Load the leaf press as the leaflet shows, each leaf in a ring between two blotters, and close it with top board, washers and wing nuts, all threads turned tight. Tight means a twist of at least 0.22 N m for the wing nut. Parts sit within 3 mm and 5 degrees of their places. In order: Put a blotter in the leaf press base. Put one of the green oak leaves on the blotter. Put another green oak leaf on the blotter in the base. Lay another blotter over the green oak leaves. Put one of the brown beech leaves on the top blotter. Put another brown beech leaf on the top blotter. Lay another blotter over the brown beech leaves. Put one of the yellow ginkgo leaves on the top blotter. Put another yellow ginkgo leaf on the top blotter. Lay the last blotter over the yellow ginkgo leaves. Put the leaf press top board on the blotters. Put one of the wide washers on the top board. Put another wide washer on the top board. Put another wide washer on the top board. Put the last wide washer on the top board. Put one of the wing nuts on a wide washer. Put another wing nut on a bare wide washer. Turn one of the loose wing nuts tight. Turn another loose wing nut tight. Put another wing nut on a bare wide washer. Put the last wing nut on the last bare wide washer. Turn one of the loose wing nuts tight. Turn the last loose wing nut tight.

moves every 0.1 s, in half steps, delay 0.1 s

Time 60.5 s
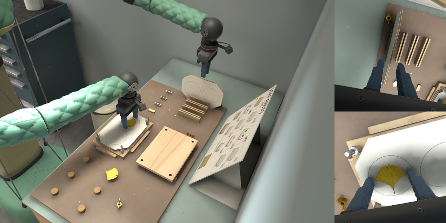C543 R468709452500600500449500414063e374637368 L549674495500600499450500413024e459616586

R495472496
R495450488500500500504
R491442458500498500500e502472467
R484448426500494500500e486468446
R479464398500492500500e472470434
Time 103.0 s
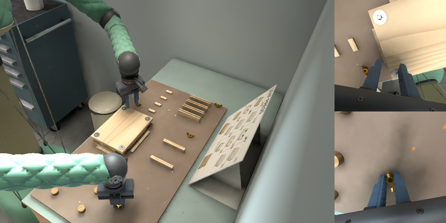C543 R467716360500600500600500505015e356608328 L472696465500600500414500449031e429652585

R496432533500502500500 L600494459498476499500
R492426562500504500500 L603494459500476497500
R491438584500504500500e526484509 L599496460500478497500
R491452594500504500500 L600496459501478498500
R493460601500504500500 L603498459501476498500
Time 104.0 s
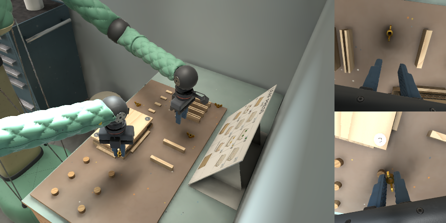C543 R464693399500600499600500498015e363602330 L524697444499600500441499419031e446648547

R492486572 L546538479500488497500
R493496552 L525542489
R494500529 L507530495501498498500
hold
hold
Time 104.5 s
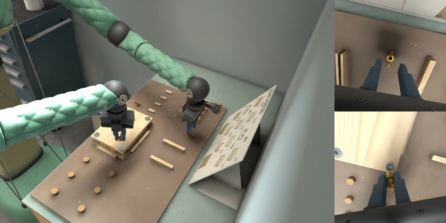C543 R463691413500600500600500497015e369603335 L534706440499600500448500415031e448646535

hold
R497496500 L497520500
L497540500
R497496500500502500500 L497552500
L498542499498500499500
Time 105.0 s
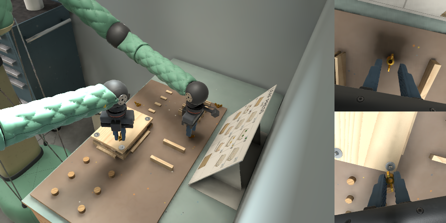C543 R463691413500600500600500497015e369603335 L533712440499600500448500415031e448647534

L497526500
R497498500 L497508500
hold
L497496500
L497496500501500498469
hold
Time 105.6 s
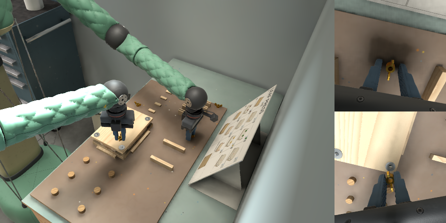C543 R463691413500600500600500496015e369603335 L534717440500600500448500415031e446649533

hold
hold
L497492500
L493468502500502500500
L485442506500506500500
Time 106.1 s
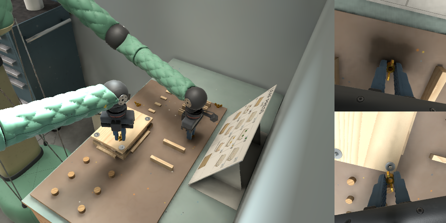C543 R463691413500600500600500496015e369603335 L533717440500600500448500415015e446649533

L457428516500516500500
L427434527500528500500e498500558
L407448536500536500500
L401462540499540502500
L400476538500540503500
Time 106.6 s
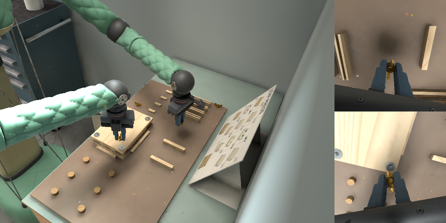C543 R463691413500600500600500496015e369603335 L519701446502600500431501428015e445649548

L400478538500540503500
L398478537502542501500
L397478538502542501500
L397478538502540501500
L400478538500540503500
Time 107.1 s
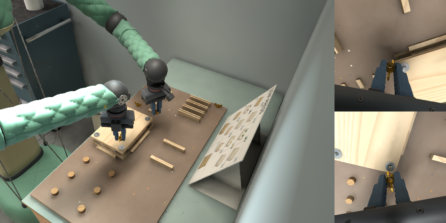C543 R463691413500600500600500496015e369603335 L494696456501600500410501457015e440650569

L398476540500542503500
L400478538502540501500
L404482536500538500500
L411486534502536501500
L424494528502530501500
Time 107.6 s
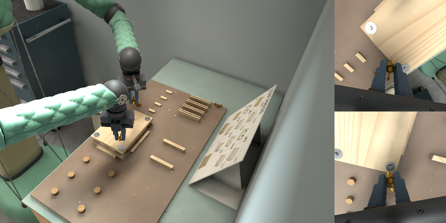C543 R463691413500600500600500496015e369603335 L469691466501600500400501490015e435646586

L444500520500522503500
L468504510499512502500
hold
hold
hold
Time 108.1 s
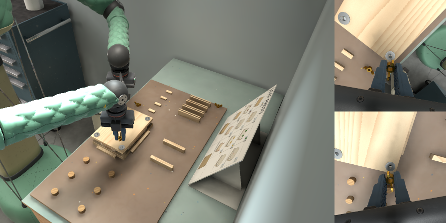C543 R463691413500600500600500496015e369603335 L460691469500600499400500504015e433644593

R497520500 L497520500
R497542500 L496542502
R496548502 L496548502
R499534502 L497534500
R497524500 L498522499
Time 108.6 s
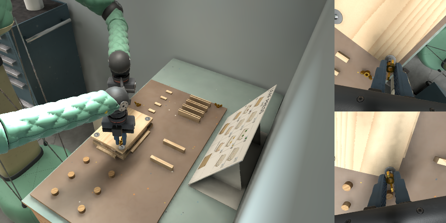C543 R464699414500600500600500496015e369607337 L460699470500600500400500504015e432645593

R497516497e507508511 L497516497
R496508499e508504509 L497508500
R497504500501504498500e506504508 L497504500501506498500
R497500500501532498500 L499498502501532498500
R497500500500564500500 L497498500500562500500
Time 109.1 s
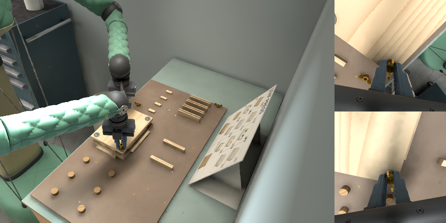C543 R463703414500600500600500493015e369608338 L460703469500600500400500507015e431646593

R497500500500590500500 L497498500500590500500
R497500500500606500500e487540515 L497498500501606498500
R497500500501614498500 L497498500501614498500
R497500500501616498500 L497498500500616500500
R497500500501616498500e486546520 L497498500500616500500
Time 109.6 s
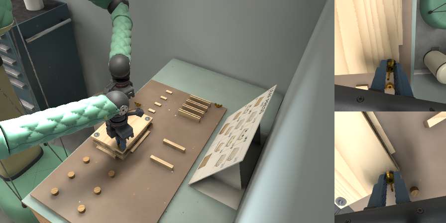C543 R464703413500600500560500420015e365616340 L460703469500600500441500581015e440637594

R497500500500616500500 L497498500500614500500
R497500500500616500500 L499498502500614500500
R497500500501610498500e485546524 L499498502501608498500
R497496500501570498500 L497496500501568498500
R497494500500528500500 L497492500500526500500
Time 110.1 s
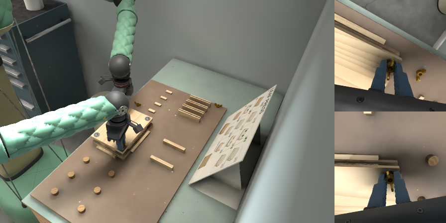C543 R464703413500600500464500407015e359628344 L460703469500600500536500593015e449625593

hold
hold
hold
R496496499 L497496500
R496498499501500498533 L498498499498500499533
L498498499
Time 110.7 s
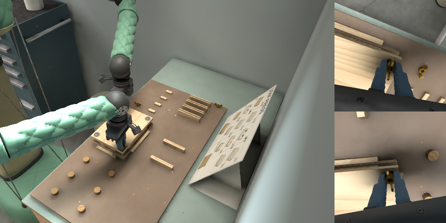C543 R464703414500600500462500407015e359628344 L460703470499600500538500593015e449625593

L497498500500500500500
hold
hold
L497498497
hold
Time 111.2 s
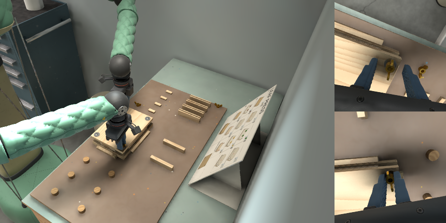C543 R464703414500600500462500407027e359629344 L460703470499600500538500593048e449625594

hold
R497496500 L499494502
R495486493 L500484506
R496476486 L498476512
R515478470500492500500 L479480524501490498500
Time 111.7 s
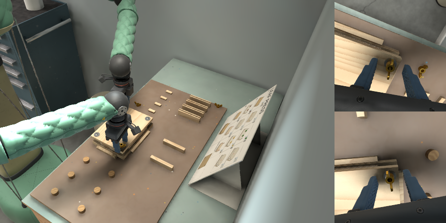C543 R463701413500600500462500407048e358628343 L460701470499600500538500593048e450624595

R531490461500482500500 L463490537500482500500
R523496454500476500500 L471496546500476500500
R499498455500476500500 L498498548500476500500
R471498463500476500500 L526498535500476500500
R451498477500476500500e476486472 L543498521500476500500
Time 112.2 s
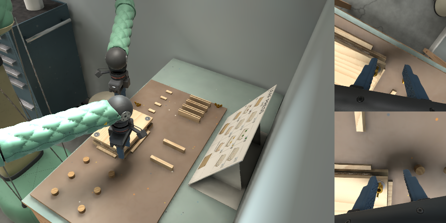C543 R467700404500600500476500403049e359624340 L456700479500600499523501597049e446621603

R443498502500476500500 L548496493501476498500
R452498522500476500500 L545496475501474498500
R474498541500474500500 L522498458500474500500
R501498548500474500500 L495498454500476500500
R531498544500476500500 L467498459501476498500
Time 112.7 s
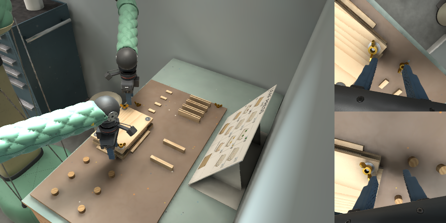C543 R457700405500600500498500400047e354622335 L466700477499600500501500600047e447622601

R551498533500476500500 L443498468498476499500
R562496508500476500500 L431498492498476499500
R558496487500476500500 L432498513500476500500
R537496466500476500500 L454498532500476500500
R513496453501476498500e508480494 L479498543500476500500
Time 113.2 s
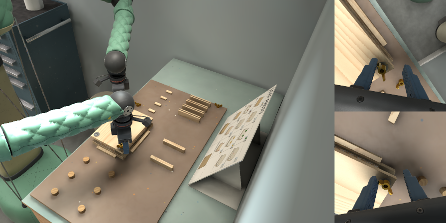C543 R471700409499600500522500402048e366620343 L453700474500600500478500597048e443628599

R482496453501476498500 L508498543500476500500
R459496462498476499500 L536496535502476501500
R446498483498476499500 L548498514502476501500
R448498506500476500500 L549498494500476500500
R464500530500476500500 L534498469500476500500
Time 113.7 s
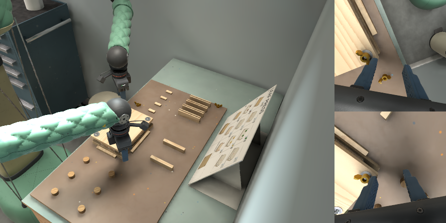C543 R465700401500600500540500408048e360617336 L457700481500600500459500591048e441625605

R487500547500476500500 L512498452501476498500
R514500554500474500500 L481498445501474498500
R538498551502474501500e561498546 L456496450500474497500
R554496535500476500500 L439496467498476499500
R556494511500476500500 L437498488500476500500
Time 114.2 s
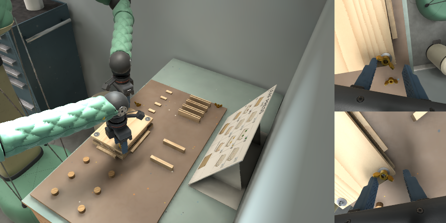C543 R465701412500600500559500420048e365617340 L458700471500600500440500580048e442633596

R541496482500476500500 L449498517500476500500
R524496460500476500500 L467496535500476500500
R499496449498476499500 L494498547500476500500
R473496451501476498500 L520498548500476500500
R455498467501476498500 L538498532500476500500
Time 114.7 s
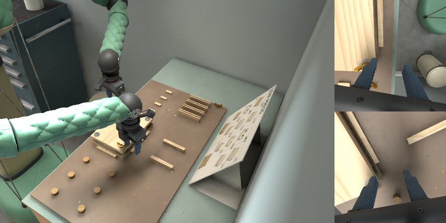C543 R473700406500600500577500436048e368613340 L450700476500600500423500564048e437634603

R449498489500476500500e480492478 L546498510500476500500
R456500521499476502500 L539498478500476500500
R471500544500476500500 L527498455500474500500
R494500560500476500500 L503498440500476500500
R516498561500476500500 L480498436501476498500
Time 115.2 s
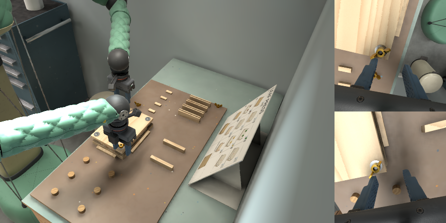C543 R465701409501600500588500453048e366612338 L459701474500600500411500545047e437638597

R537496552500474500500 L457496448501476498500
R547496532500474500500 L445496469498476499500
R545496499500476500500 L446498502498476499500
R533494473500478500500 L460498526500476500500
R513496451500476500500e504484495 L478498544500476500500
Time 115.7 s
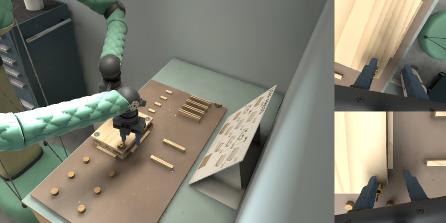C543 R474701417500600500596500472049e374612345 L450701466500600500404500528049e434644591

R491498445501476498500e490484481 L503496552500476500500
R471498454501476498500 L524498543500476500500
R455498473500476500500 L540498524500474500500
R451498506498476499500 L545500493503474500500
R457498532498476499500 L540498468503476500500
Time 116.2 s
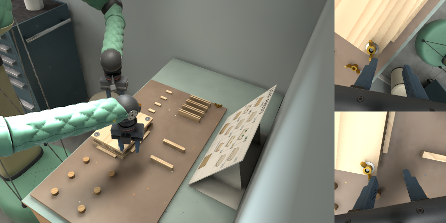C543 R470701407500600501600500495047e369608338 L453701476500600499400500504047e431642599

R475498555500474500500 L521498444500476500500
R494498560500476503500 L502498439498478499500
R499498544 L495498456498486499500
R497498516500496500500 L497498485
R484502484 L507502514
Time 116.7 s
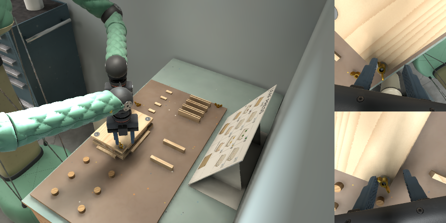C543 R467701418500600500599500512048e373608341 L457701465500600500401500487048e431648589

R476506469 L514504530
R479510472 L513508524
R491510489 L505510510
L499508502
hold
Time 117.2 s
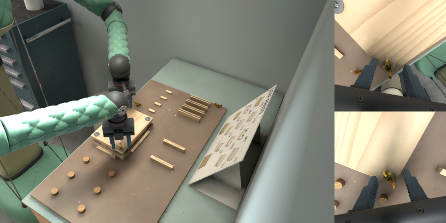C543 R463703413500600500599500512048e369609338 L460703469500600500401500487048e431647593

R498498499
hold
hold
hold
hold
hold
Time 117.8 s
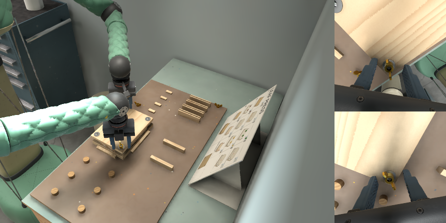C543 R463704413500600500599500512048e369609338 L460704469500600500401500487048e430647593

L497496497
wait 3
R494496500 L499498502
R494496500500500500460 L500498503501500498460
R494498500500500500460 L502498501501498498460
R497498500500500500460 L500496500500500500460
